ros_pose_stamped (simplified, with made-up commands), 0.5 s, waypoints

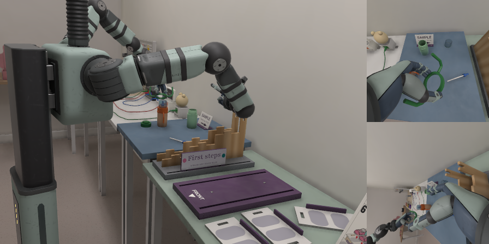R 592 -64 270, -11 95 28, 77 26 -58, 81, tips 13 -10 103, 20 88 105, 5 89 105, -9 34 56. L 521 261 199, -20 -60 -77, -83 -31 46, 50, tips 13 -9 104, 20 -71 105, 5 -71 105, -8 -36 47. Base. Camera -279 -1056 516, 56 78 -28, 82 -57 5
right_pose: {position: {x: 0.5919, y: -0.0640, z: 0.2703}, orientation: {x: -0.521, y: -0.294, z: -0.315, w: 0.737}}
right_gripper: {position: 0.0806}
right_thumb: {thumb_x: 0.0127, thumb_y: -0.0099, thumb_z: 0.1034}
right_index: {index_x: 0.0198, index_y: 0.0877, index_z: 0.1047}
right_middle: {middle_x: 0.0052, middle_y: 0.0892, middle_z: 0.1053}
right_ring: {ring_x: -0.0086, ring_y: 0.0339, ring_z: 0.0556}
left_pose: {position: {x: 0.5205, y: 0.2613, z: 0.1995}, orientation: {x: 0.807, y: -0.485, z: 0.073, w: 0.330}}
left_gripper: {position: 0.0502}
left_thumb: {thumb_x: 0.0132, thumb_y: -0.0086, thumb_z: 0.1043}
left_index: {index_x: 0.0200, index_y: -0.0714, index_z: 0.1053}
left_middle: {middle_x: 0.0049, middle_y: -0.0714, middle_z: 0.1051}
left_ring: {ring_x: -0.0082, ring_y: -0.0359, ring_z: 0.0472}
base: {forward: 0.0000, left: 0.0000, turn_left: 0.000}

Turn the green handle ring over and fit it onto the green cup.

right_pose: {position: {x: 0.5641, y: -0.0630, z: 0.2591}, orientation: {x: -0.546, y: -0.212, z: -0.249, w: 0.771}}
right_gripper: {position: 0.0662}
right_thumb: {thumb_x: 0.0127, thumb_y: 0.0072, thumb_z: 0.1054}
right_index: {index_x: 0.0197, index_y: 0.0758, index_z: 0.1059}
right_middle: {middle_x: 0.0052, middle_y: 0.0789, middle_z: 0.1052}
right_ring: {ring_x: -0.0086, ring_y: 0.0340, ring_z: 0.0545}
left_pose: {position: {x: 0.5160, y: 0.1829, z: 0.2217}, orientation: {x: 0.749, y: -0.513, z: 0.177, w: 0.381}}
left_gripper: {position: 0.0352}
left_thumb: {thumb_x: 0.0142, thumb_y: -0.0264, thumb_z: 0.1021}
left_index: {index_x: 0.0191, index_y: -0.0626, index_z: 0.1056}
left_middle: {middle_x: 0.0050, middle_y: -0.0623, middle_z: 0.1042}
left_ring: {ring_x: -0.0082, ring_y: -0.0360, ring_z: 0.0472}
base: {forward: -0.0001, left: 0.0000, turn_left: 0.000}
